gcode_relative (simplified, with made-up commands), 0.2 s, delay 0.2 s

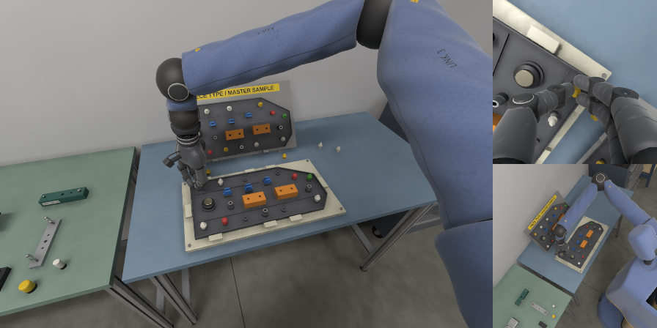R 632 157 53, 3 6 -100, 73 67 7, 0, tips 0 -12 176, 15 7 176, -15 13 178. Head -2 43. Camera 140 -5 593, 73 -2 -69, -3 -100 0

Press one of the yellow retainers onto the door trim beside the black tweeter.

G91 G1 X-0.9 Y0.1 Z-3.1
